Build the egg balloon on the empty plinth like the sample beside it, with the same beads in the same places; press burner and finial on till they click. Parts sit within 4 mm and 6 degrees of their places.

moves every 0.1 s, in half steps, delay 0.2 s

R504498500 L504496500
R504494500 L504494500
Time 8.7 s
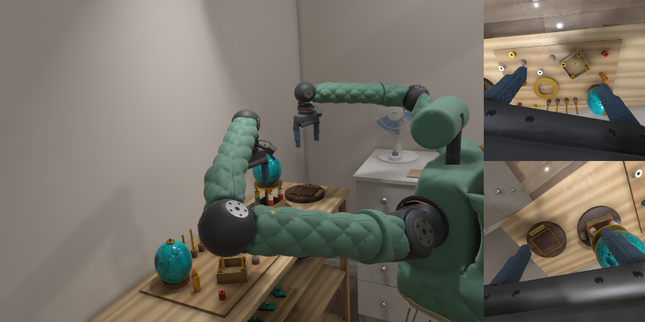C518 R555635699500600500427500432110e678600721 L495634573500600500427500432110e485604450

R503486501e489492501 L502484499e498484508
R502472499e489480501 L502472499e498472508
R503460498e489468501 L504460500e496460509
R503452498e489462501 L506452499e496454509
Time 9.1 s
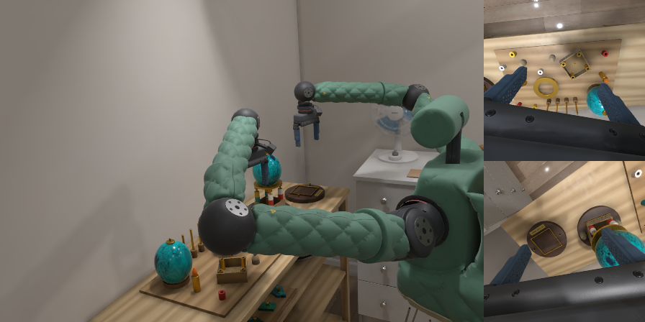C518 R555632699500600500427500432110e678598721 L494631573500600500427500432110e485602450

R504442500e488456500 L504442500e497446511
R504444500e488458500 L503444501e497448511
R503450501e489460501 L503450501e497452511
R503458501e489462501 L502456499e496454509
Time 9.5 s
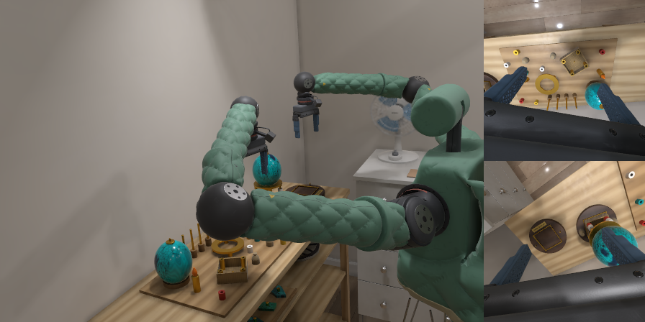C518 R555622699500600500427500432110e678589721 L495621573500600500427500432110e485593450

R503456501e489460501 L502456499e498452508
R503454498e489462501 L504454500e498452508
R503456498e489462501 L504454500e496454509
R504454500e489462501 L504452500e496452509
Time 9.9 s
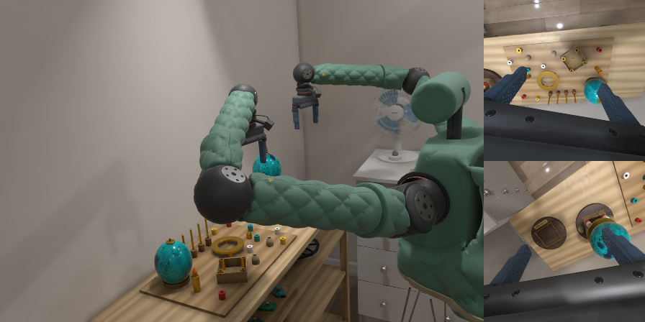C518 R555612699500600500427500432110e678580721 L495611573500600500427500432110e486584450

R504454500e489462501 L504454500e496452509
R504454500e489462501 L504454500e496452509
R504456500e489460501 L504456500e496452509
R503454501e489458501 L502454499e496450509
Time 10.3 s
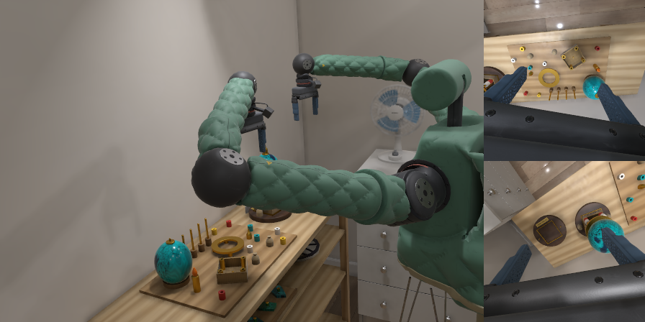C518 R555603699500600500427500432110e678571721 L495602573500600500427500432110e485575450

R502448499e488456500 L503448498e496448509
R503450498e488458500 L504448500e496448509
R504452500e489460501 L504452500e497450511
R504460500e490464503 L504460500e496454509
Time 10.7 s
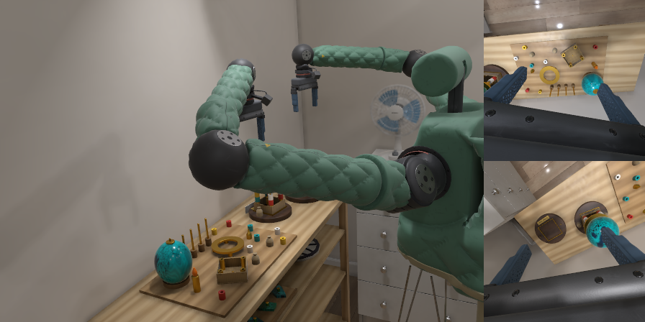C518 R555595699500600500427500432110e678561721 L495594573500600500427500432110e485566450

R503470501e489468504 L504468500e495460507
R504484500 L503482501e496474509
hold
hold
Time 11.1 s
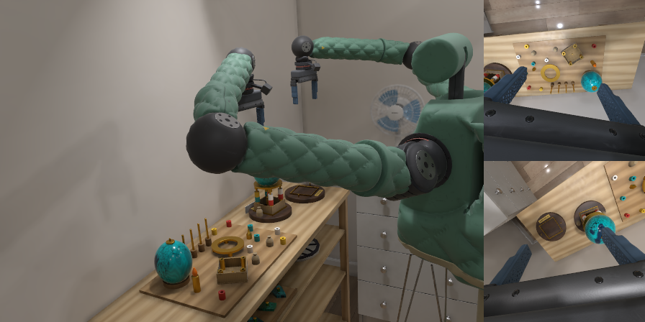C518 R555589699500600500427500432110e678554721 L495588573500600500427500432110e485558450

R503494501
hold
hold
B499497500
B497489500
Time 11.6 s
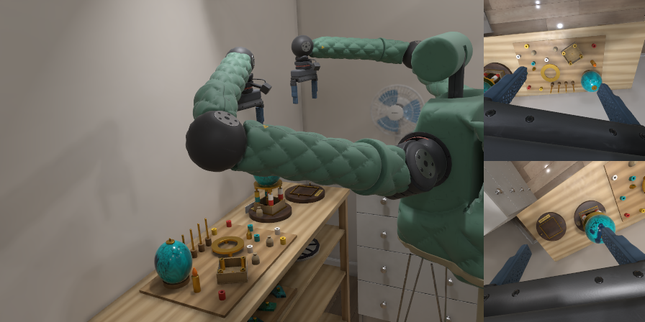C518 R555589699500600500427500432110e678554721 L494588574500600500427500432110e485558450

B493478500
B489466500
B486455500
L513492502 B484446500
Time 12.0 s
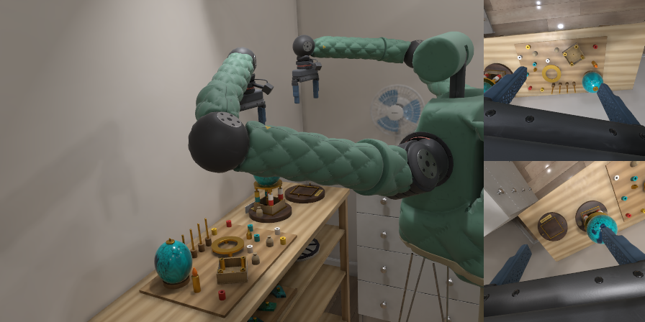C518 R559589701501600500427501432110e687554725 L499589576501600500427501432110e493558454

B482441500
B480436500
B480435500
B481437500
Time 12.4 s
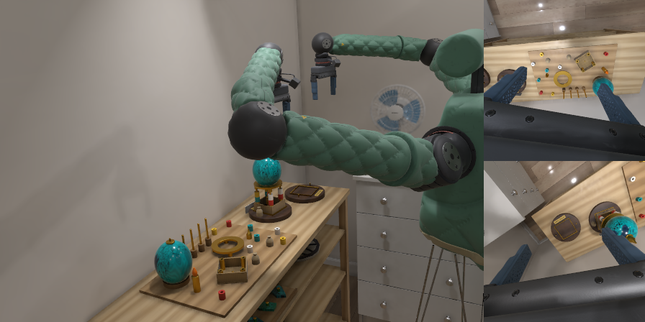C518 R585589714500600500427500432110e708554736 L525588588500600500427500432110e515558465

B481440500
B483446500
B486456499
B489464499
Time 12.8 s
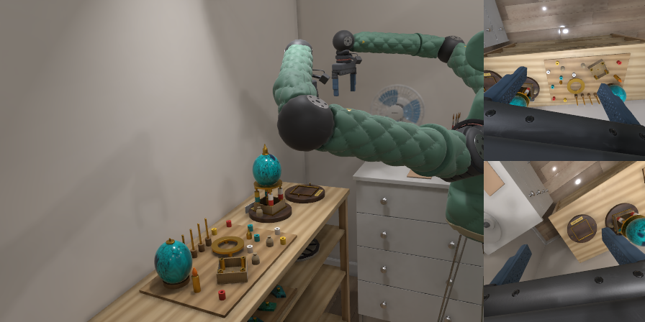C518 R608589725500600500427500432110e730554746 L548588599500600500427500432110e538559475

B493477500
hold
hold
hold
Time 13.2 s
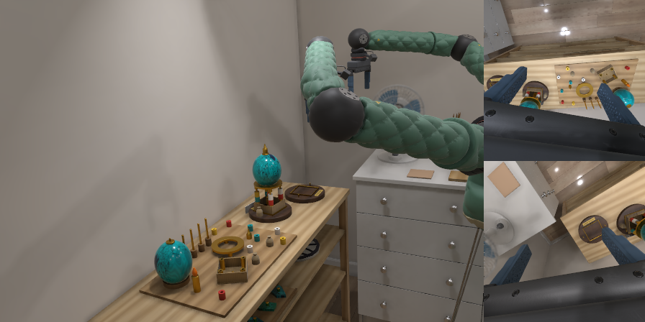C518 R618589730500600500427500432110e740554751 L558587604500600500427499432110e548559480

hold
hold
hold
hold
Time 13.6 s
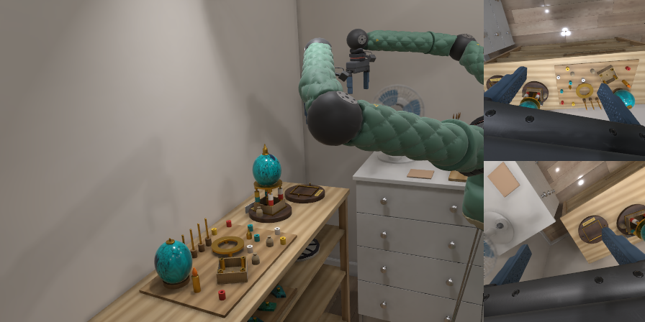C518 R616589729501600500427501432110e740554751 L556588603500600500427500432110e548559480

hold
hold
hold
hold
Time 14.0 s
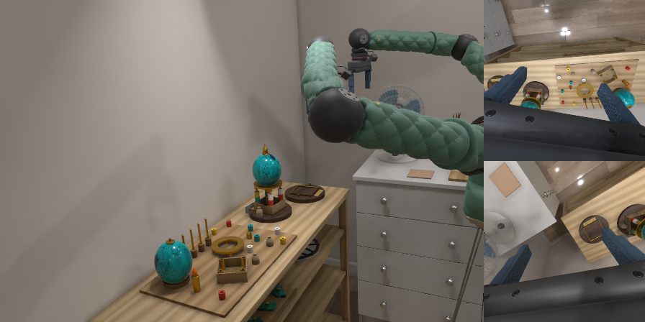C518 R618589729500600500427500432110e740554751 L557588604500600500427500432110e548559480

L491514496e488518507
L476532490500496500500e482544501
L454558482500490500500
L437572478500482500500
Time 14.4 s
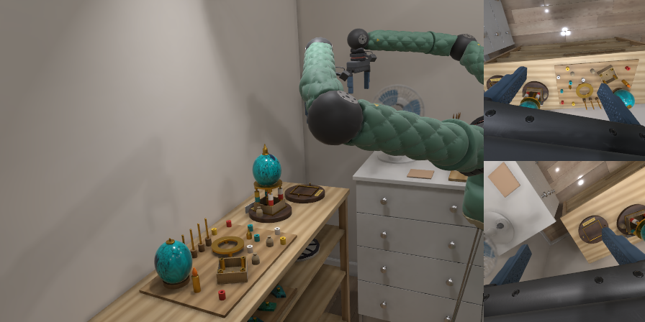C518 R617589729500600500427500432110e740554751 L554591602500600500427500431110e546563479

L429584475500478500500
L431582474501478502500
L433582473499480503500e499546482
L434578475498480501500e499538487
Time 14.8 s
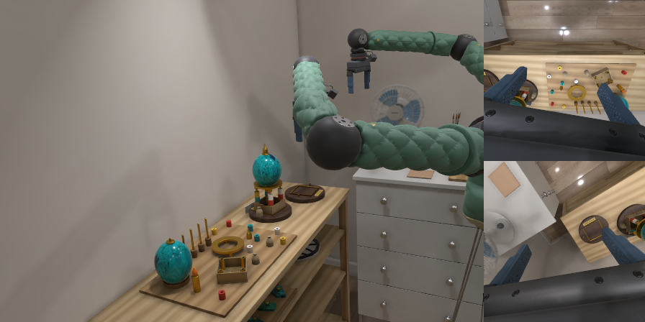C518 R617589729500600500427500432110e740554751 L542606598501600500436501423110e545577473

L433578478500478500500e499538489
L430584477501478502500e500536488
L428584474501478502500
L431580474501480502500
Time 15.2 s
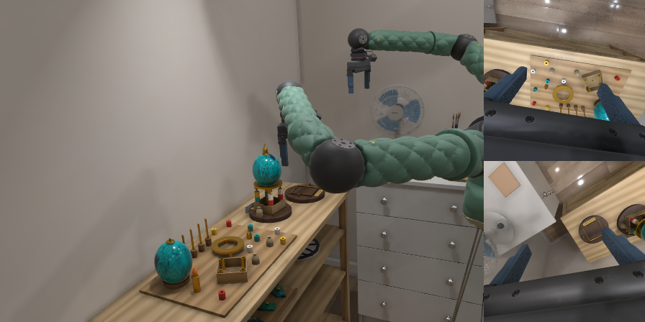C518 R617589729500600500427500432110e740554751 L525625593501600500450500413110e546587469

L433580473500480500500
L434580475499480503500
L429582475499478503500
L432580476501478502500e492500514
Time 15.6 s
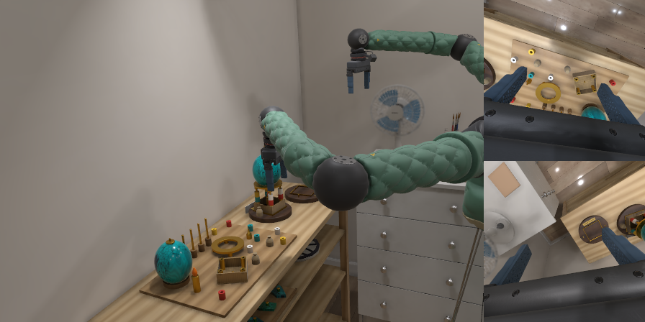C518 R617589729500600500427500432110e740554751 L510643587501600500463500407110e547594466

L432580476501478502500
L432580476501478502500
L431582474500480500500
L431582474500480500500
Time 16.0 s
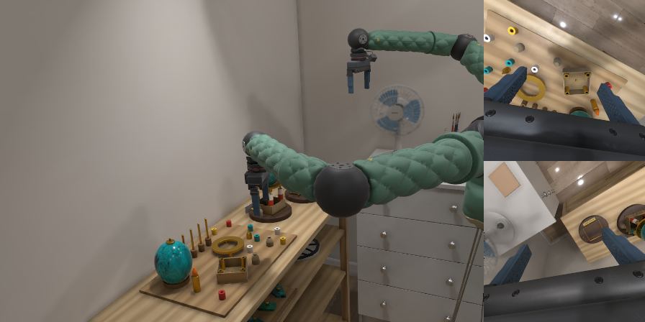C518 R617589729500600500427500432110e741554751 L497658583500600500476500403110e547596466

L435580477499480503500e478486535
L435582477499478503500e474480544
L438580479501482502500e471480551
L443582479501486502500
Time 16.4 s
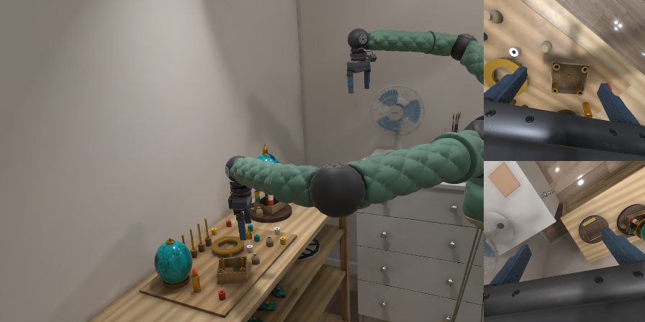C518 R617589729500600500427500432110e741554751 L483676578500600500491500400110e544595471

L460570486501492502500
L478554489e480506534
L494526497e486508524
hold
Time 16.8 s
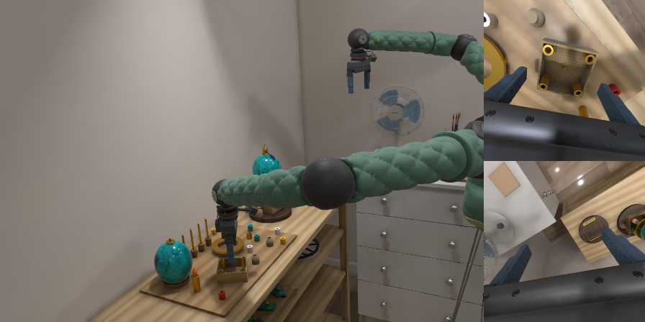C518 R617589729500600500427500432110e741554751 L472693575500600500500500400110e541595476

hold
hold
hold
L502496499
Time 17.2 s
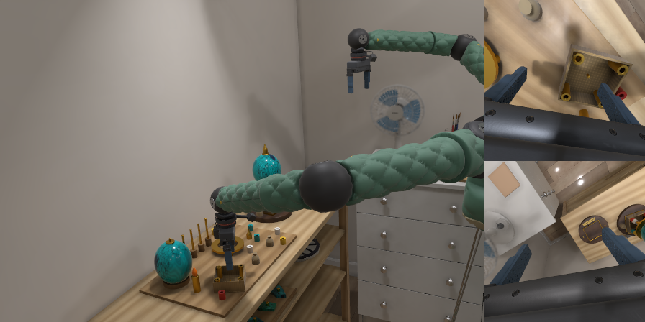C518 R617589729500600500427500432110e741554751 L471695574500600500500500400110e541596476

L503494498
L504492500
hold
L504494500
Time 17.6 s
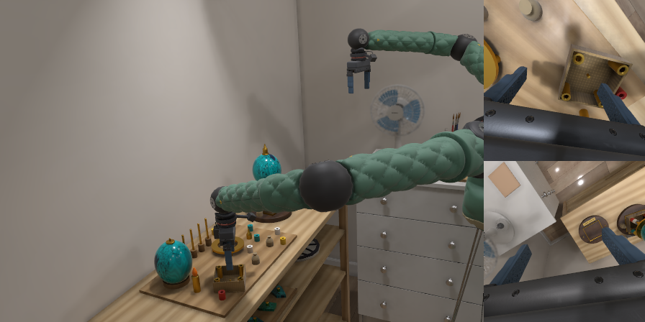C518 R617589729500600500427500432110e741554751 L471695574500600500500500400110e541596476

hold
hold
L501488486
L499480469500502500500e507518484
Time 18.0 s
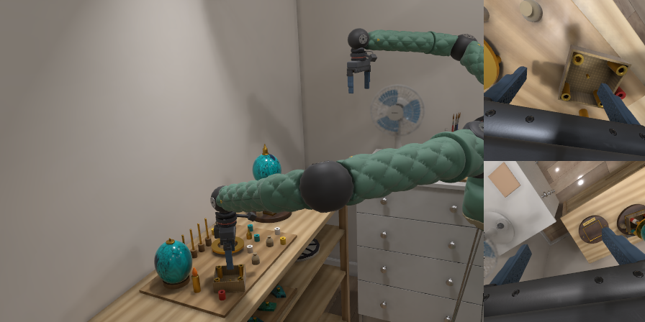C518 R617589729500600500427500432110e741554751 L472694574500600500500500400110e541596476

L497480449e514532472
L496490440500502500500e516532471
L497504449e508524482
L497516470e497514499
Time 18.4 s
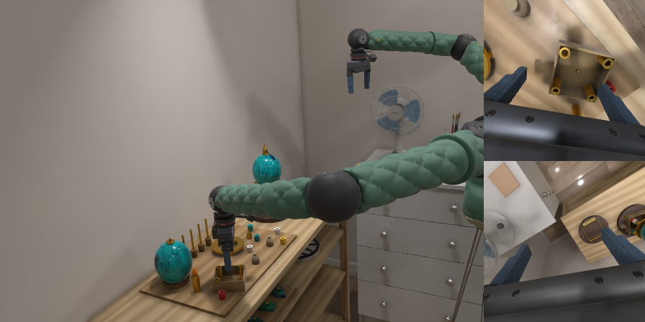C518 R617589729500600500427500432110e741554751 L470692564500600500498500400110e545602468

L500512488
hold
hold
hold
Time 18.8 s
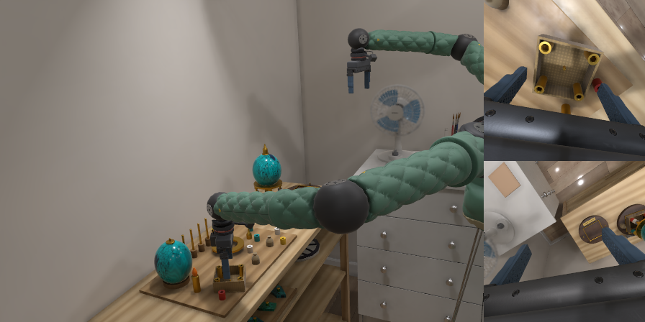C518 R617589729500600500427500432110e741554751 L470695562500600500498500400110e547604466

L503496498
hold
L502504499500502500500
L503514501
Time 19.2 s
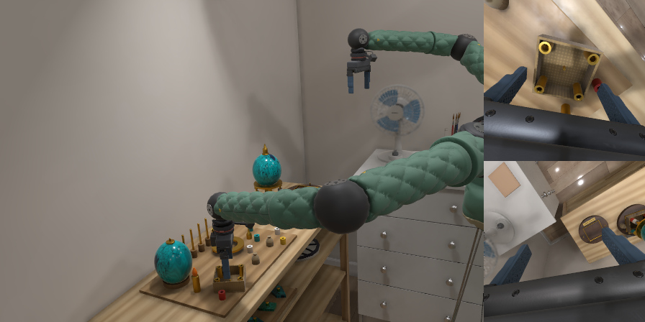C518 R617589729500600500427500432110e741554751 L470695561500600500498500400110e547604466

L503528501
L503540501
L504540500
L504530500
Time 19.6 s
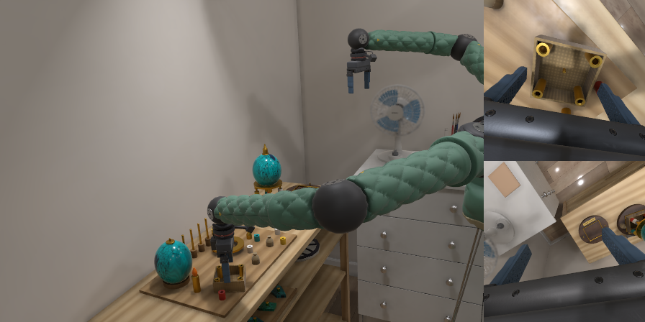C518 R617589729500600500427500432110e741554751 L470701562500600500497500400110e546605468

L503514498
hold
hold
L503496501
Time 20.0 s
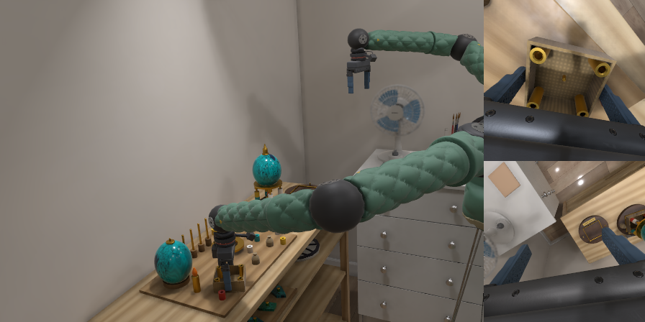C518 R617589729500600500427500432110e741554751 L470705561500600500497500400110e545605469

hold
hold
L502496499498500501485
hold
L504494500500500500500
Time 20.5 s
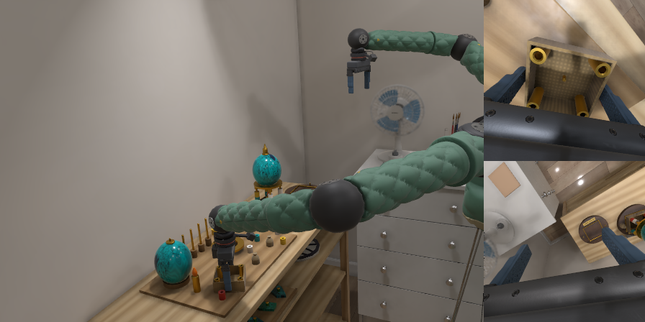C518 R617589729500600500427500432110e741554751 L470706562500600500497500400110e545605469

hold
L504492500
L507472505
L514452513500500500493
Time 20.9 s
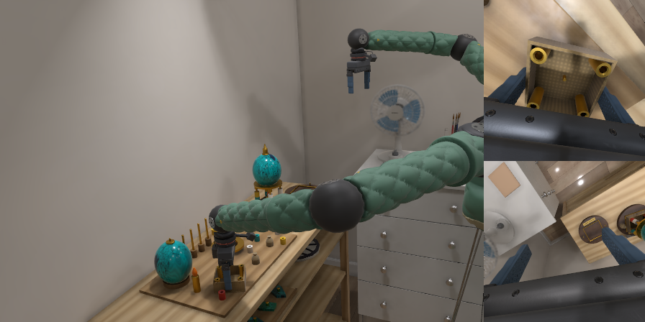C518 R617589729500600500427500432110e741554751 L470705562500600500497500400100e545605469

L537438537500502500504
L558438559500506500500
L572444576500508500500
L574454584500508500500
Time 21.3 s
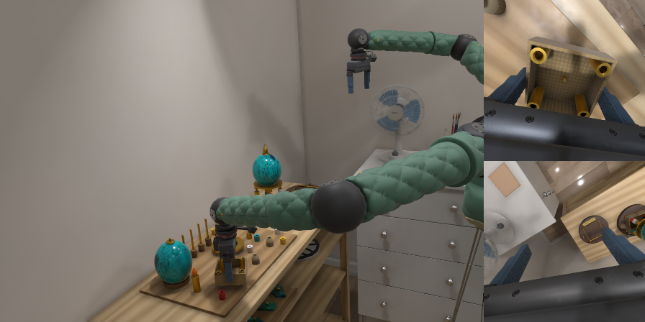C518 R617589729500600500427500432110e741554751 L475697566500600500496500400099e546604468

L575462589500508500500
L572468588500508500500
L570472589500508500500
L569472592500508500500
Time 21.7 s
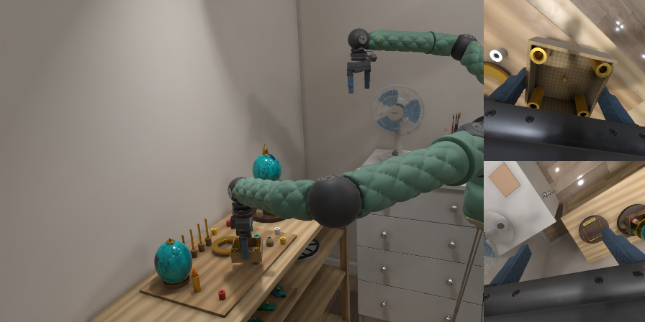C518 R617589729500600500427500432110e741554751 L489689584499600500491500400099e542602473

L569474595500508500500e460480577
L565476596502508499500e460478584
L563480597502508499500e461476590
L563482597500508500500e461478599
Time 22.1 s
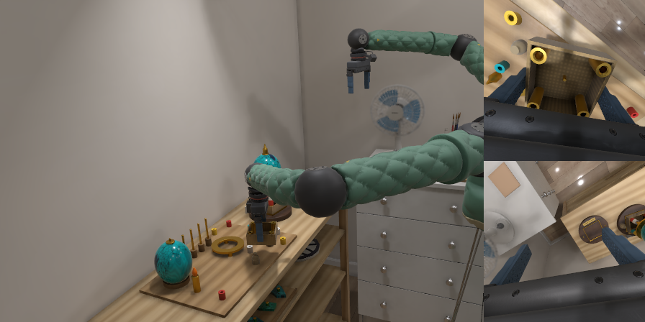C518 R617589729500600500427500432110e741554751 L504684605499600499484499401099e536599486

L562484598500508500500e464482600
L560484599500508500500e466484604
L558488600500508500500e469486609
L558486605500508500500e472484614
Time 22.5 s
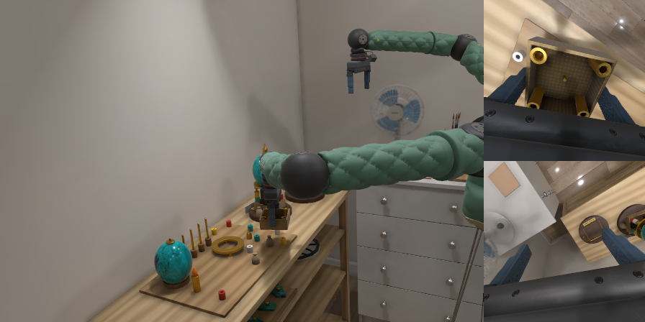C518 R617589729500600500427500432110e740554751 L515681623500600499479499402099e529595503

L557490606502508499500e477484623
L554492605502508499500
L548494603500508500500
L549496605500508500500e490498627
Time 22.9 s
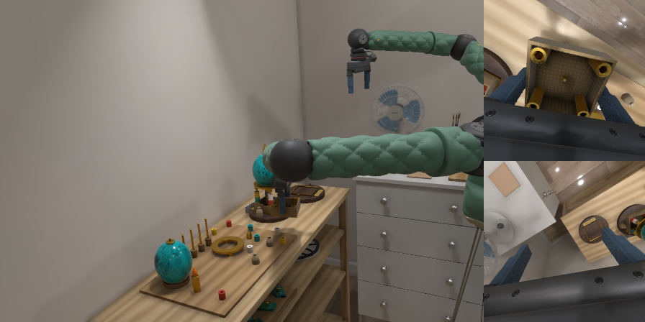C518 R617589729500600500427500432110e740554751 L527680647500600500473500404099e525591525

L547498604501508502500e496498624
L546498607501508502500e501498630
L541500607500508500500e506506625
L541504610502510499500e511510627
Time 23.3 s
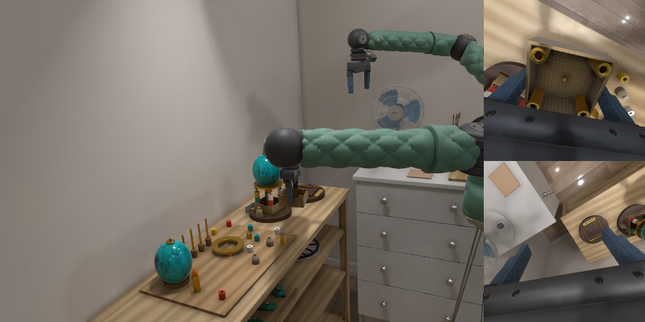C518 R617589729500600500427500432110e740554751 L535680667500600499468499405099e524590548

L539508611502510499500
L536506610501508502500
L534510611501508502500e527520627
L533512608501508502500e531526622
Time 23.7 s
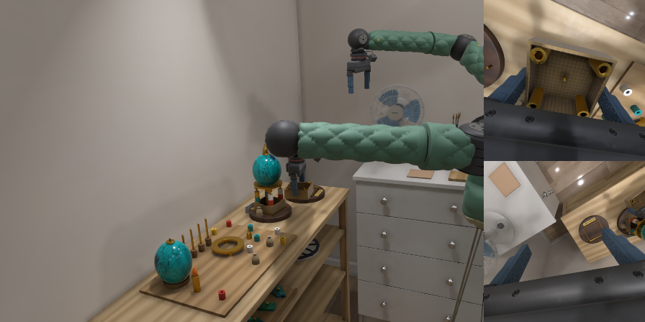C518 R617589729500600500427500432110e740554751 L544682692500600499462499408099e526591572

L528514608501508502500e537528619
L525518607500508500500e543536623
L523524611502508499500e548542620
L520526610503508501500e554546617
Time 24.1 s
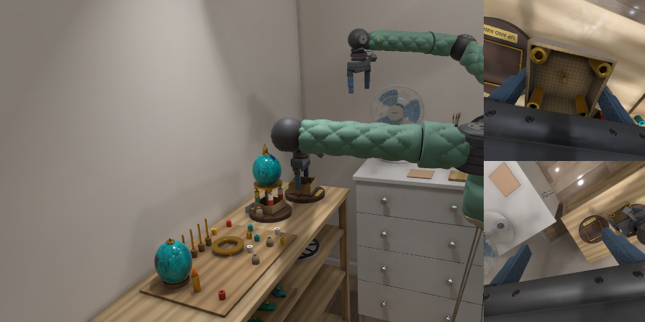C518 R617589729500600500427500432110e741554751 L549686712500600499457499410099e533594594

L514530604e559548618
L512530599e563548609
L506530577
L501528552
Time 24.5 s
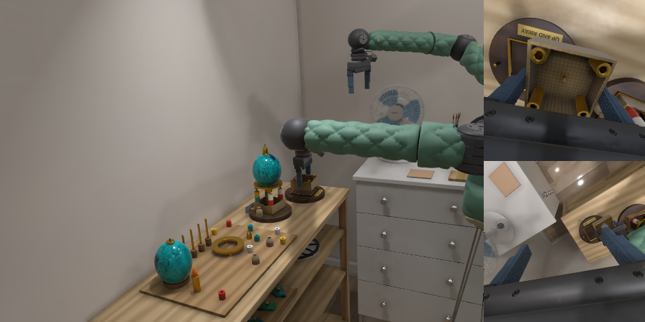C518 R618588730500600500427500432110e741553751 L553693738500600499453499411099e543601615

L497512524
hold
hold
hold
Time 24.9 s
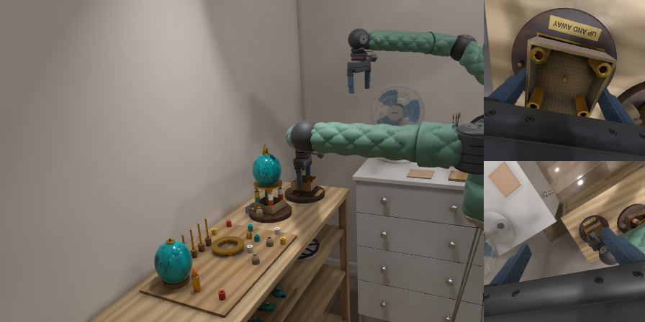C518 R617589730500600500427500432110e740553751 L553697745500600500453500411099e548605622

hold
hold
L498498497
hold
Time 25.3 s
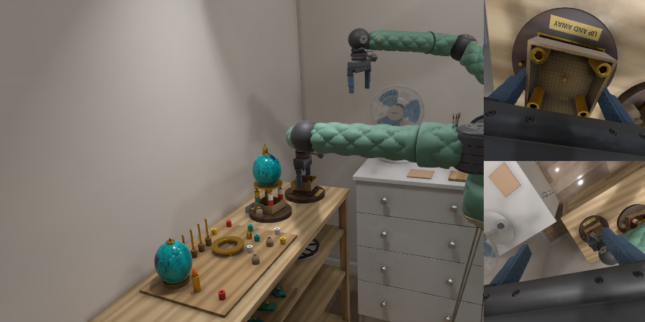C518 R618589729500600500427500432110e741554751 L554697745499600500453500412099e548605622

hold
hold
hold
hold
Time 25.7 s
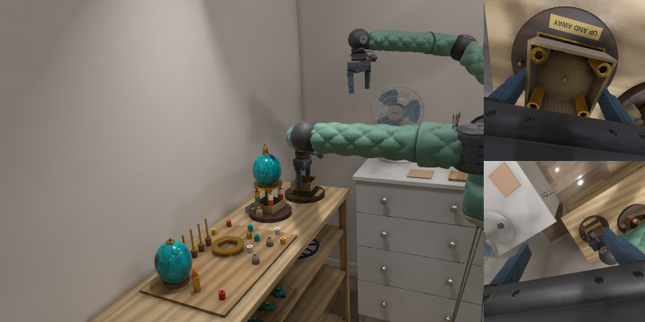C518 R618589729500600500427500432110e741554751 L553697745499600500453500412099e548605622

L500506496500502500500
L498516497500504500500
L498522497
L501518497
